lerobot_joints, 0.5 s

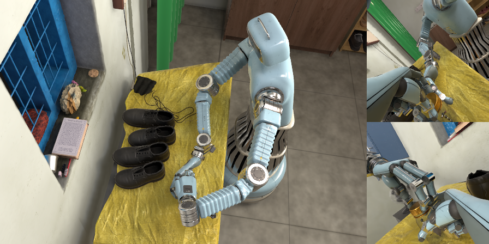R joints 83 -12 -79 64 -15 -26 151, 420 493 767, -42 83 -38, 88 47 6, 44, tips 17 62 128, 26 121 128, 7 122 128, -10 65 58, -22 62 51. L joints 30 87 -2 53 127 -113 -104, 424 497 820, 1 0 -100, -5 100 0, 43, tips 17 -59 127, 25 -119 128, 7 -119 128, -10 -65 57, -22 -62 51. Torso joints 198. Camera 518 1062 2195, -4 -55 -84, -100 -4 7
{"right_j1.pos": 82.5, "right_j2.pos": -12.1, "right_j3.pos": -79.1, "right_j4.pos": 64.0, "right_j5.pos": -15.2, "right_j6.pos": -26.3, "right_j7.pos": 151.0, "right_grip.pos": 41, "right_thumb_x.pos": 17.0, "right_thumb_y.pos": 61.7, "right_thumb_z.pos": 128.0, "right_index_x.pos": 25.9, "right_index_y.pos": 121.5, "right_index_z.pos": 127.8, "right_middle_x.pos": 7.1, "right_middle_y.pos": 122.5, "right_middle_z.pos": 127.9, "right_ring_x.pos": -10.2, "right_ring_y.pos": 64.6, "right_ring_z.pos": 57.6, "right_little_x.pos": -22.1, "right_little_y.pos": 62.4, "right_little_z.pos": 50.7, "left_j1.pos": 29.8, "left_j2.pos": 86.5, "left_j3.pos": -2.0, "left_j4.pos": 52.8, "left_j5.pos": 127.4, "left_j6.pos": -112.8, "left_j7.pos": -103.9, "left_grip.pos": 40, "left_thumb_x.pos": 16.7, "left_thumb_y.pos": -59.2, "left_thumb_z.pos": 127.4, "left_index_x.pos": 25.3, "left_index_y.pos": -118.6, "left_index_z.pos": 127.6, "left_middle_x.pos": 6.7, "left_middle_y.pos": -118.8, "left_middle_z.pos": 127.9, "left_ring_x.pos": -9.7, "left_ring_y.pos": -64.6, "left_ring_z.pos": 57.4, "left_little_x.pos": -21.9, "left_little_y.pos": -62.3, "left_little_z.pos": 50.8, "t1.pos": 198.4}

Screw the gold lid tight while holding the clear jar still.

{"right_j1.pos": 83.2, "right_j2.pos": -11.8, "right_j3.pos": -79.0, "right_j4.pos": 64.8, "right_j5.pos": -14.5, "right_j6.pos": -26.8, "right_j7.pos": 150.7, "right_grip.pos": 27, "right_thumb_x.pos": 18.2, "right_thumb_y.pos": 78.9, "right_thumb_z.pos": 125.1, "right_index_x.pos": 24.5, "right_index_y.pos": 105.1, "right_index_z.pos": 125.4, "right_middle_x.pos": 6.5, "right_middle_y.pos": 105.3, "right_middle_z.pos": 124.3, "right_ring_x.pos": -10.6, "right_ring_y.pos": 65.1, "right_ring_z.pos": 57.5, "right_little_x.pos": -21.5, "right_little_y.pos": 62.3, "right_little_z.pos": 50.4, "left_j1.pos": 0.9, "left_j2.pos": 87.5, "left_j3.pos": 22.1, "left_j4.pos": 66.2, "left_j5.pos": 133.3, "left_j6.pos": -95.7, "left_j7.pos": -88.6, "left_grip.pos": 53, "left_thumb_x.pos": 16.6, "left_thumb_y.pos": -52.4, "left_thumb_z.pos": 128.1, "left_index_x.pos": 25.3, "left_index_y.pos": -125.9, "left_index_z.pos": 127.6, "left_middle_x.pos": 6.7, "left_middle_y.pos": -126.0, "left_middle_z.pos": 127.3, "left_ring_x.pos": -9.5, "left_ring_y.pos": -63.1, "left_ring_z.pos": 68.0, "left_little_x.pos": -20.8, "left_little_y.pos": -61.0, "left_little_z.pos": 59.2, "t1.pos": 194.8}
